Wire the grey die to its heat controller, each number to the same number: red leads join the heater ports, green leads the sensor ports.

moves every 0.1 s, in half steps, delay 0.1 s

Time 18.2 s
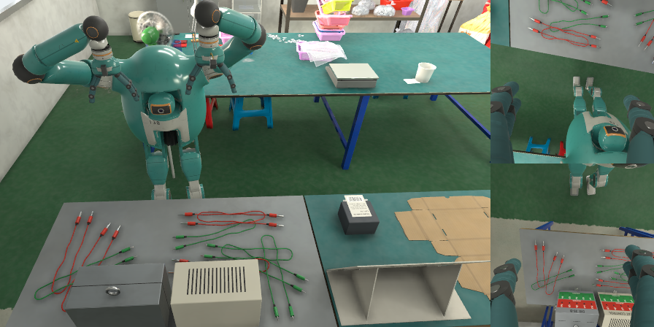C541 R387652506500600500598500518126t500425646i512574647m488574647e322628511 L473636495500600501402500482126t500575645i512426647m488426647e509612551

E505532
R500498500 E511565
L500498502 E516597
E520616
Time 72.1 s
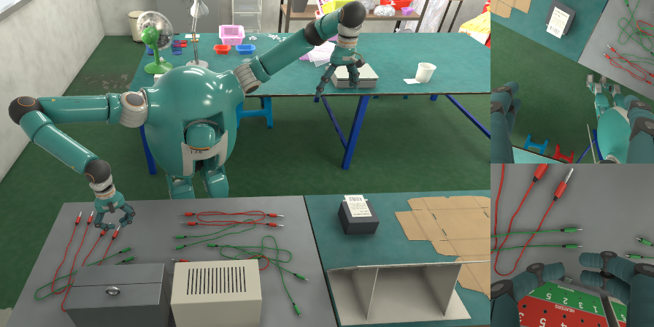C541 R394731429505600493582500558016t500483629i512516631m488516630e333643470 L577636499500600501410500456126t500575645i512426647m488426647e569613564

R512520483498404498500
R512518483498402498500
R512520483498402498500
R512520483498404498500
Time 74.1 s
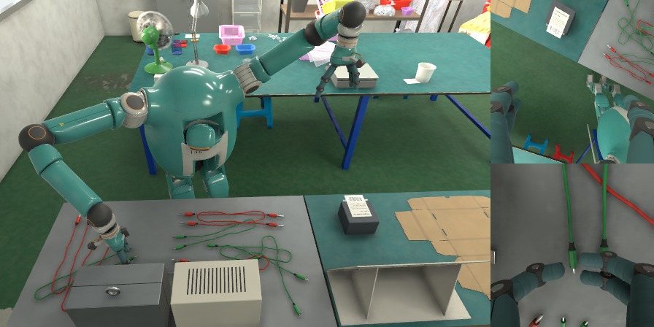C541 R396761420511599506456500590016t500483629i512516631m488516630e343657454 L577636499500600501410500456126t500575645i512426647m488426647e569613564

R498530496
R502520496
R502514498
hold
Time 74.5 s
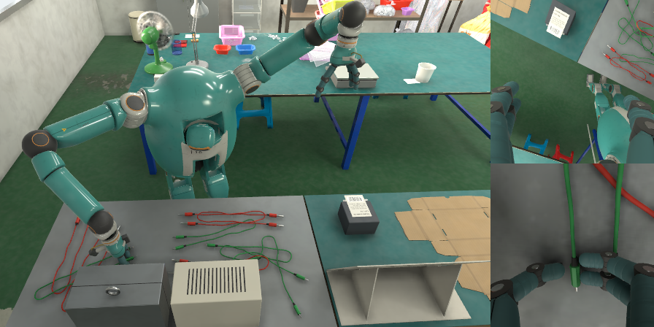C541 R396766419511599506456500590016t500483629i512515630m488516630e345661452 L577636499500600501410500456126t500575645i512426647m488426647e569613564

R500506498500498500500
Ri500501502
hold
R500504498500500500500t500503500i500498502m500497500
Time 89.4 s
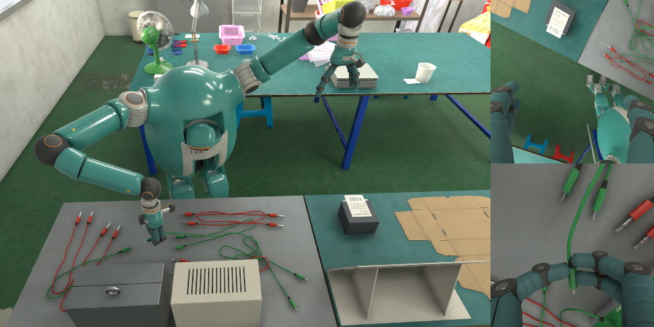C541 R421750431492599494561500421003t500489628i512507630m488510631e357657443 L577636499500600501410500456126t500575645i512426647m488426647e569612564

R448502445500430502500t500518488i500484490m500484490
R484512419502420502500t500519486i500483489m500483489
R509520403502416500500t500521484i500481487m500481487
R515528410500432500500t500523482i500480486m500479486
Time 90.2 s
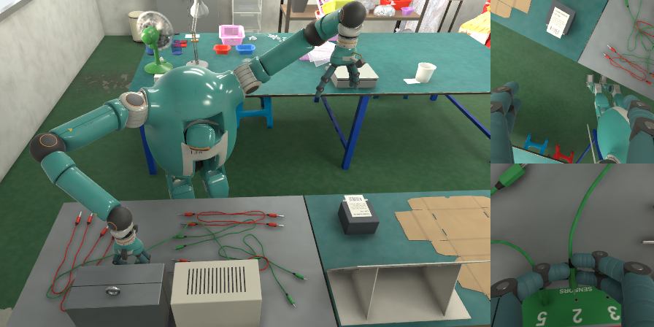C541 R408755405500600492600500501002t500489629i512507630m488510631e355659444 L577636499500600501410500456126t500575645i512426647m488426647e569613564

R500504498t500518487i500484490m500483490
Re504494500
hold
hold
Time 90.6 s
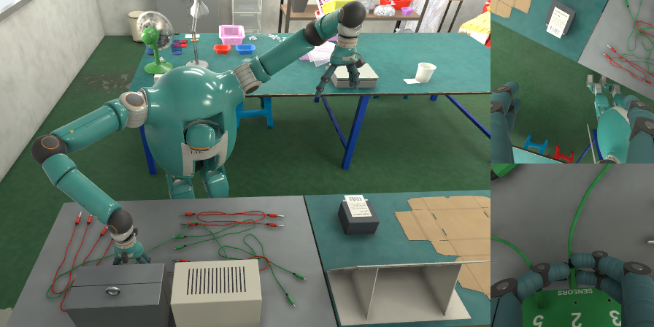C541 R408757403500600492600500503002t500489629i512507631m488510631e356659443 L577636499500600501410500456126t500575645i512426647m488426647e569613564

hold
hold
hold
R499500494
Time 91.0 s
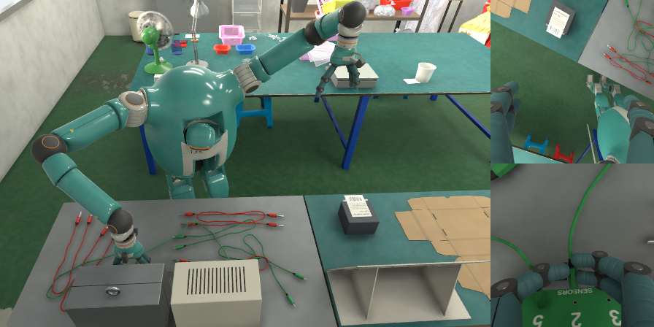C541 R408757403500600492600500503002t500489629i512507631m488510631e356659443 L577636499500600501410500456126t500575645i512426647m488426647e569612565

R501500488
R502500482502498500500
R502500478
R502500480
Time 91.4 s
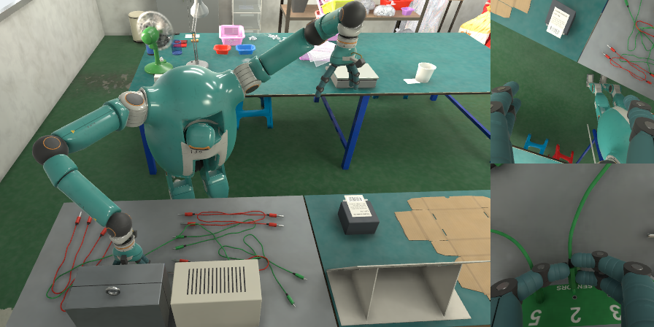C541 R409757400500600492600500503002t500489629i512507631m488510631e357660443 L577636499500600501410500456126t500575645i512426647m488426647e569612565

R500500480
R500500480
R502500480t500519486i500483489m500482489
R502500476t500521484i500481487m500480487
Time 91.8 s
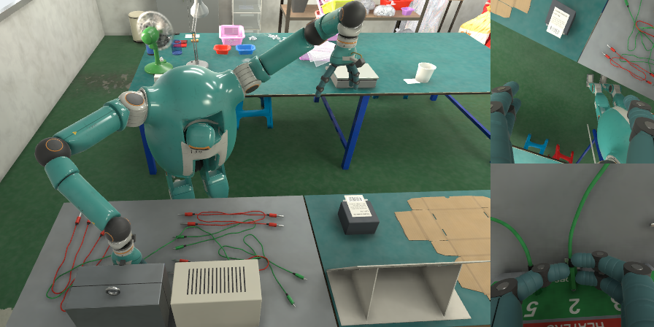C541 R409757397500600493600500503002t500489629i512507631m488510631e359661442 L577636499500600501410500456126t500575645i512426647m488426647e569612565

R501498472t500523481i500479485m500479485
R501498474t500524480i500478484m500478484
R501498474m500478485
R501496474
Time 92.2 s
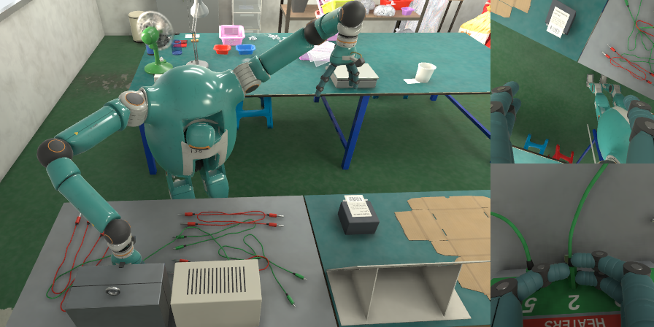C541 R409757395500600494600500503002t500489629i512507630m488510631e360662441 L577636500500600500410500456126t500575645i512426647m488426647e569612565

hold
R500496482
R501498492
R500500498
R500500502
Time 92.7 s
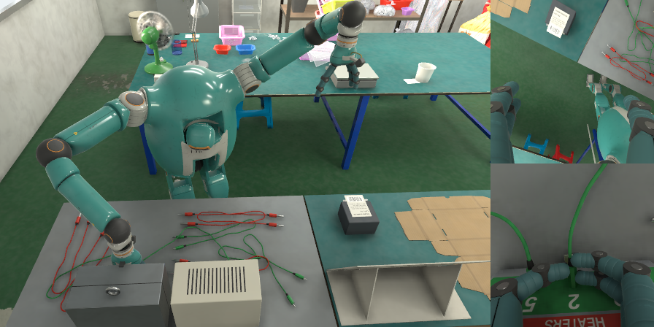C541 R409757395500600493600500503002t500489629i512507630m488510631e360661441 L577636499500600501410500456126t500575645i512426647m488426647e569612565

R500500502
R500500502
Rt500522482i500481487m500480486
Rt500519486i500483490m500482489
hold
Rt500514490i500489493m500487492
R500500500t500503496i500500497m500498496
R500498500t500495500i500508500m500505499
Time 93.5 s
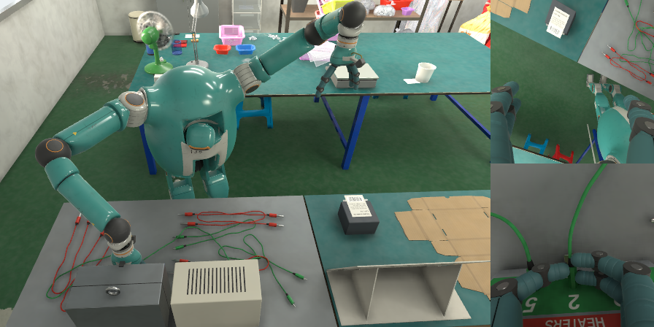C541 R409757396500600492600500503002t500489629i512507631m488510631e359661441 L577636499500600501410500456126t500575645i512426647m488426647e569612565

R500494498t500494500i500509500m500506499
R500482498t500494501i500509501m500505500
R500468502t500497501i500504500
R500454518i500501500m500501500
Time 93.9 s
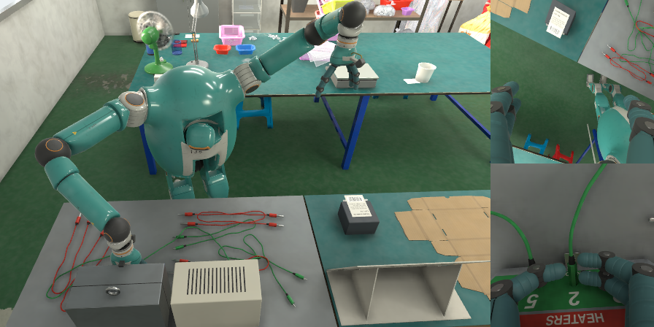C541 R409755395500600492600500503015t500483629i512515631m488515630e359661442 L577636499500600501410500456126t500575645i512426647m488426647e569612565

R499448534500502500500t500501500
R510460541500514500500e483472514
R523478546500530500500e500480502
R543496554500552500500
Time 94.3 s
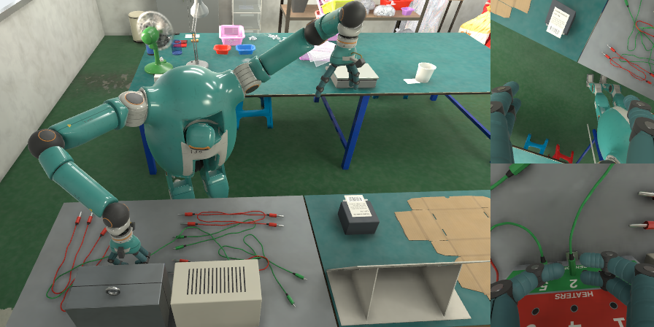C541 R410746402500600492600500499016t500483629i512516631m488516630e355655445 L577636499500600501410500456126t500575645i512426647m488426647e569612564

R562504564498570500500
R571508571498580502500
R571510573498586502500
R571510572498588500500
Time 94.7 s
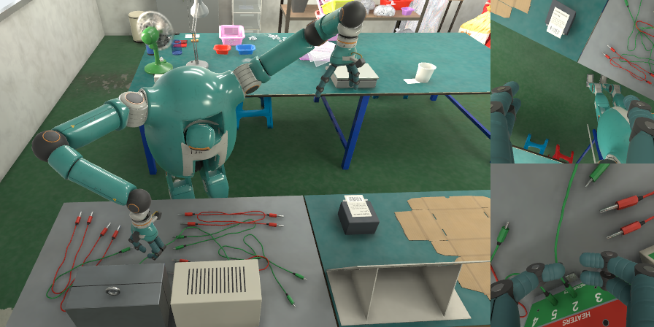C541 R422746415495600491588500453016t500483629i512516631m488516630e361655441 L577636499500600501410500456126t500575645i512426647m488426647e569613564

R571508572500586500500e570514471
R562508564500576502500
R540506542500550502500
R520504522500526500500
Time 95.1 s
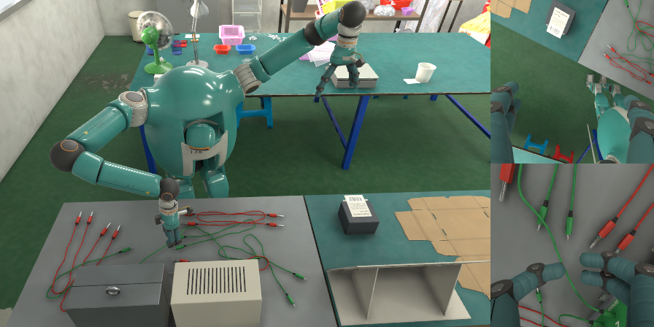C541 R437747430489599494545500411016t500483629i512516631m488516630e375658435 L577636499500600501410500456126t500575645i512426647m488426647e569612565

hold
hold
hold
hold
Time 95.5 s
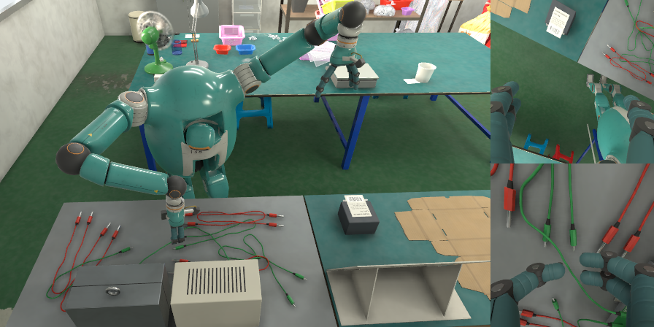C541 R439748433489599496534500406016t500483629i512516631m488516630e378660434 L577636499500600501410500456126t500575645i512426647m488426647e569612564

R502508500
R506520499
R514540501500502500500
R518556500
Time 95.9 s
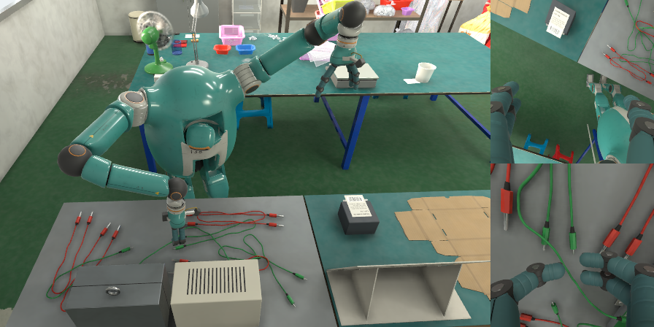C541 R440751433489599496534500406016t500483629i512516631m488516630e379661434 L577636499500600501410500456126t500575645i512426647m488426647e569612564

R518560500
R514554501
R508542499
R504532498
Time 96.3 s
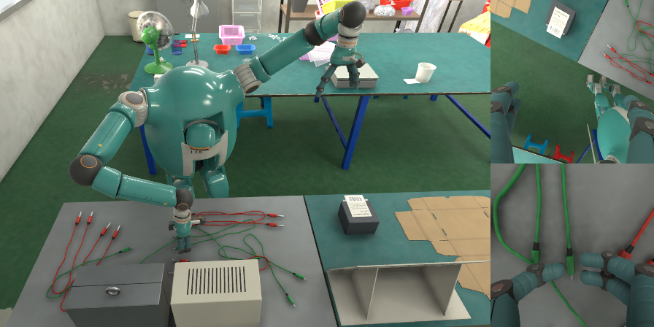C541 R443762433489599496534500406016t500483629i512516631m488516630e384669432 L577636499500600501410500456126t500575645i512426647m488426647e569612564

R502520496e510506499
R502514496
R502506498
hold
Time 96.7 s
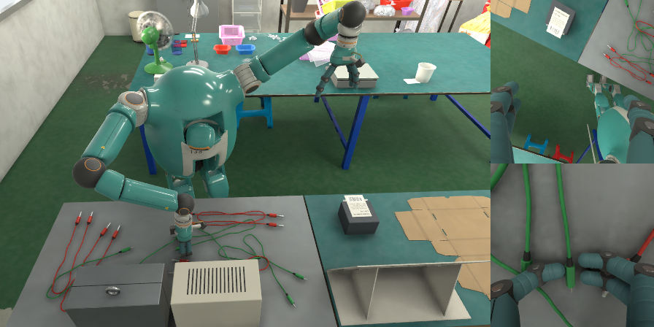C541 R444767432489599496534500406015t500483629i512515629m488516630e386671432 L577636499500600501410500456126t500575645i512426647m488426647e569612565

hold
Rt500504500i500497501m500495500
hold
Ri500497501m500495500
Rt500503500i500497501m500495500
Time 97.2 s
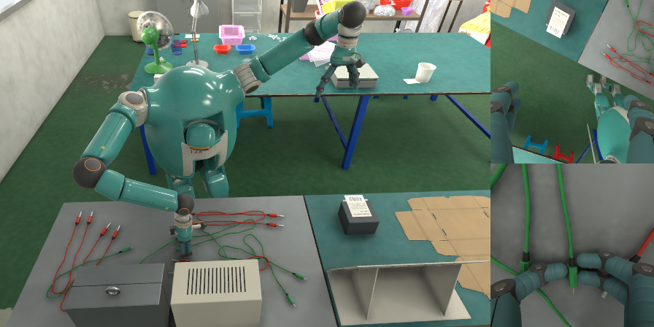C541 R444767432489599496534499406010t500486629i512513629m488513631e386671432 L577636499500600501410500456126t500575645i512426647m488426647e569612564

Rt500498500i500497501m500501500
Ri500497501
R498504502t500499500i500501501m500499499
Rt500510495i500494497m500490495
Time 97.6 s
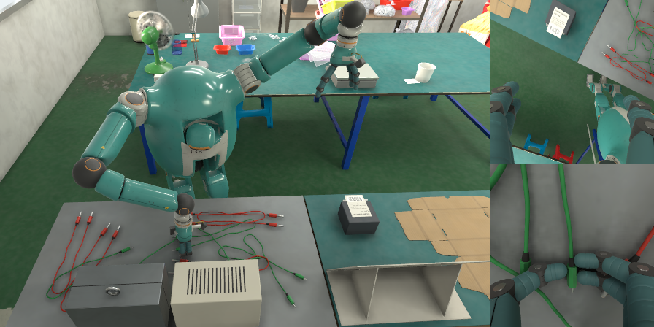C541 R444767432489599495534499406009t500485629i512510629m488513631e386671432 L577636499500600501410500456126t500575645i512426647m488426647e569612564

Rt500519487i500487492m500483490
Rt500524482i500481488m500479487
R498498502m500480487
R500490502
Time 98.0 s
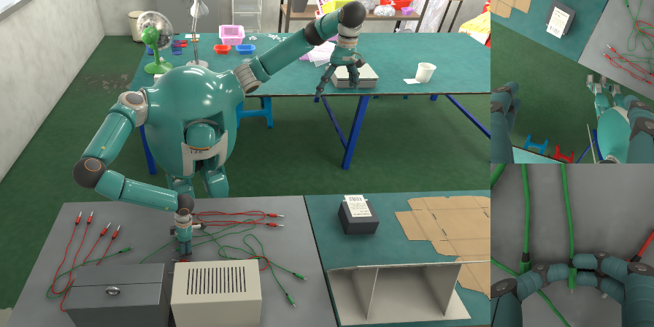C541 R444767432489599496534500406003t500489628i512508628m488510629e386672432 L577636499500600501410500456126t500575645i512426647m488426647e569612564

R500476500t500523481i500482489m500479486
R500458500m500478486
R500454500t500523481
R500468500
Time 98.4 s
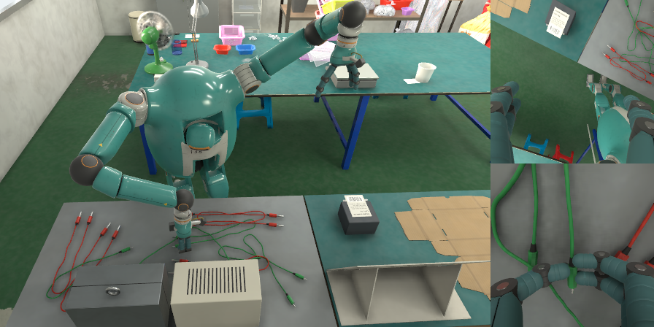C541 R444761432489599496534500406003t500489629i512508629m488510630e385669432 L577636499500600501410500456126t500575645i512426647m488426647e569612564

R500484500
Rt500524480i500481487m500477485
R500498500
hold
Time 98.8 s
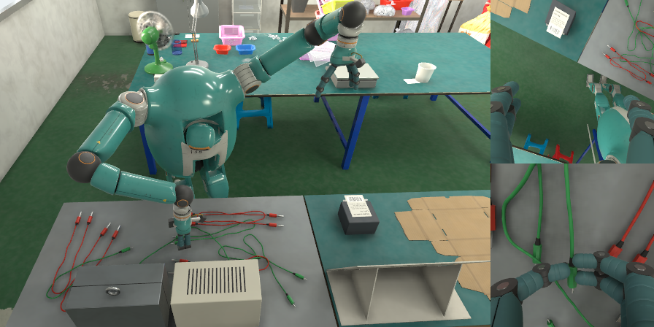C541 R444757432489599496534500406002t500489629i512508629m488510631e384666432 L577636499500600501410500456126t500575645i512426647m488426647e569612564

hold
R500482500
R500464500
R502452496500494500500
R507454491502486500500
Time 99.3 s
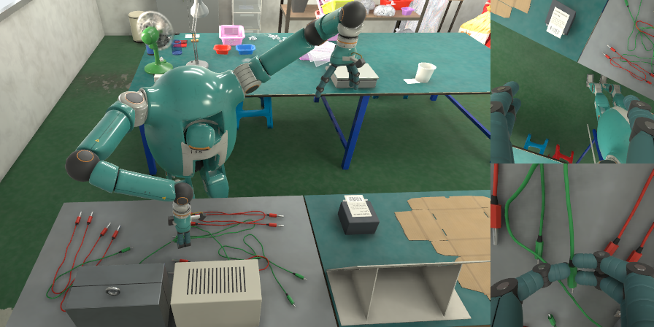C541 R444755432489599496534500406002t500489629i512508629m488510631e383664432 L577636499500600501410500456126t500575645i512426647m488426647e569612564

R522470478502464500500
R537490464500438500500e530492495
R548500451500420500500e538496494
R555500444500410500500e540502494
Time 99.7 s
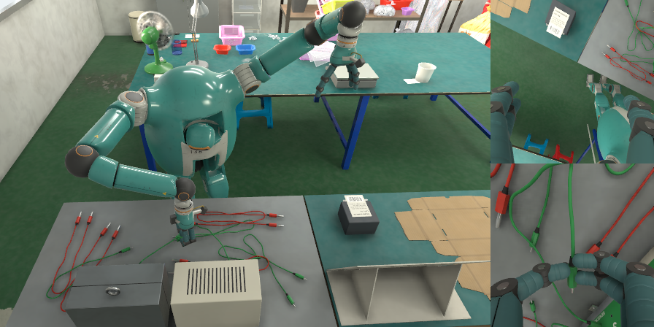C541 R448747427491599494558500418002t500489629i512508629m488510631e385660432 L577636499500600501410500456126t500575645i512426647m488426647e569612564

R557498442500404500500e538506494
R555500444502406498500e536510497
R547506447502416498500e534512497
R540516454500430500500
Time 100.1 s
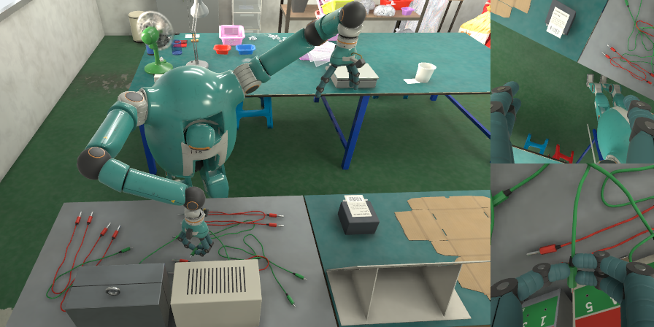C541 R461747415497600491596500474002t500489629i512508629m488510631e394662431 L577636499500600501410501456126t500575645i512426647m488426647e569613564

R525536465500454500500
R513544473498478498500
R502540484
R501524492500498500500
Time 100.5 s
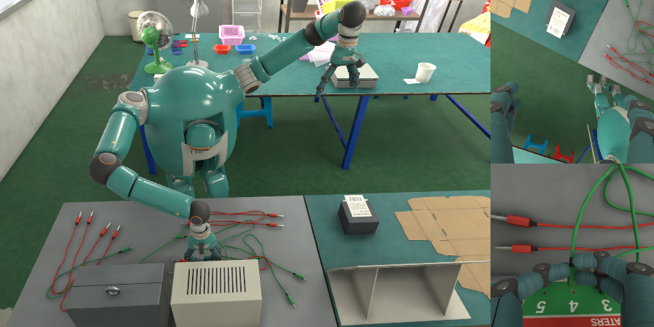C541 R467754407501600491600500510002t500489629i512508629m488510631e400667431 L578636499500600501410500456126t500575645i512426647m488426647e569613564

R500510496
hold
hold
hold
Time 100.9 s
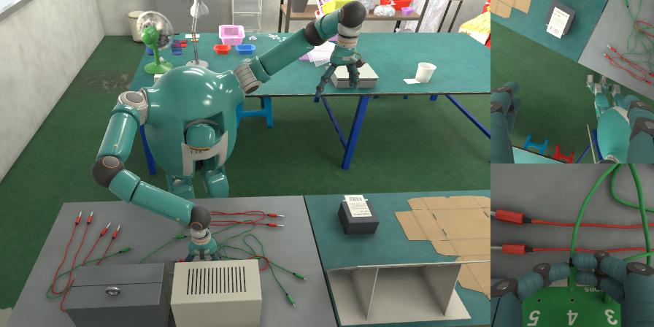C541 R467757406501600491599500510002t500489629i512508629m488510631e401669431 L577636499500600501410500456126t500575645i512426647m488426647e569613564

R499500494
R501502488
R502504482502500500500
R502502478
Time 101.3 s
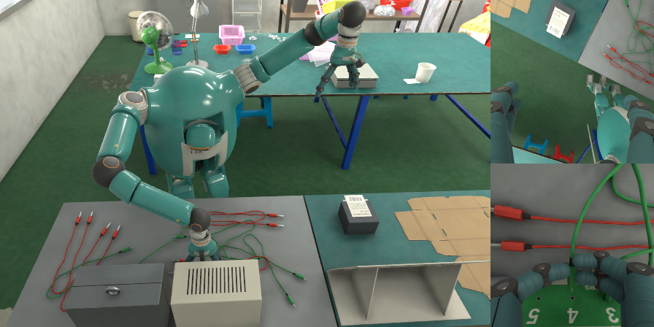C541 R467757404501600491599500510002t500489629i512508629m488510631e401670431 L577636499500600501410500456126t500575645i512426647m488426647e569613564

R502500478
R502500480
R500500482
R500498478
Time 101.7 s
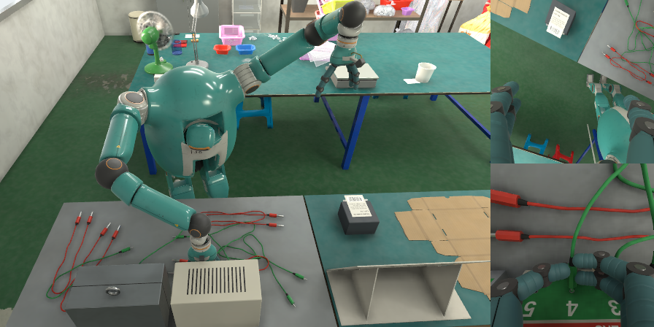C541 R467758400501600492599500510002t500489629i512508629m488510631e403671431 L577636499500600501410500456126t500575645i512426647m488426647e569613564

R501500474
R501498470
R501496468
R501496466
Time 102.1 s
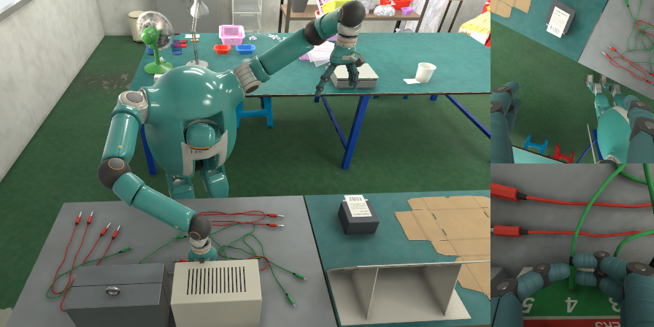C541 R467758398501600493599500511002t500489629i512509629m488509631e404672431 L577636500500600500410500456126t500575645i512426647m488426647e569613564

hold
R499496474
R500496482
R499498492
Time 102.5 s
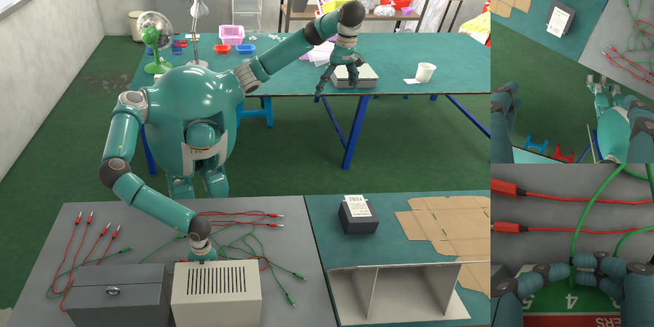C541 R467758397501600493599500511002t500489629i512508629m488509631e405672431 L577636500500600500410500456126t500575645i512426647m488426647e569613564

R500498498
R500500502e500490500
R500500504
hold
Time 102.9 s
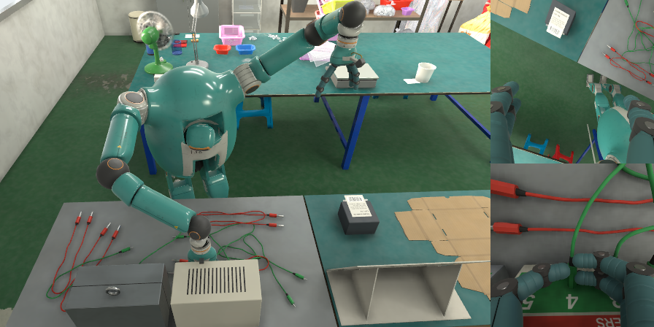C541 R467757398501600491599500510002t500489629i512508629m488509631e404671431 L577636499500600501410500456126t500575645i512426647m488426647e569613564

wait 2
R500500502i500480487
R500498502t500518486i500486492m500483489
R500496500t500505495i500498498m500496496
R500494500t500495500i500506501m500505499
R500480500t500494500i500508501m500507499
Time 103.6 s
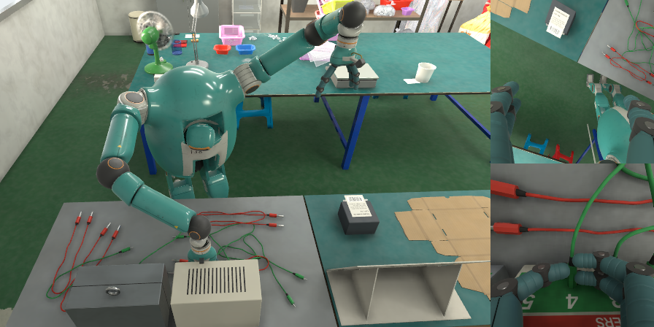C541 R467757398501600492599500510003t500489629i512509630m488510631e404671431 L577636499500600501410500456126t500575645i512426647m488426647e569613564

R498464504t500494500i500508501m500507500
R498452518t500496501i500504501m500504501
R497448534500504500500t500499500
R490462543500516500500m500499500
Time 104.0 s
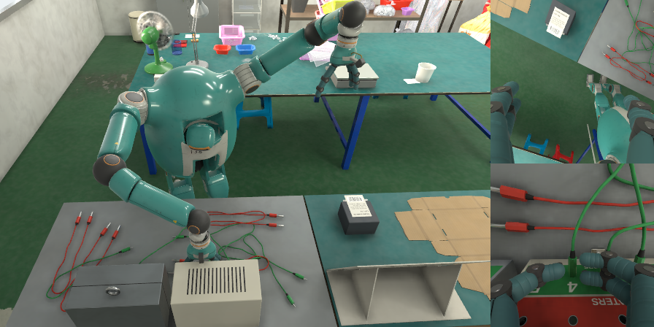C541 R467750399501600491599500510016t500483629i512516631m488516630e402667431 L577636499500600501410500456126t500575645i512426647m488426647e569613564

R478480546500530500500t500501500i500499500m500499500
R461496558500556502500
R449504573500580500500e460482504
R444508582500592500500e458484504
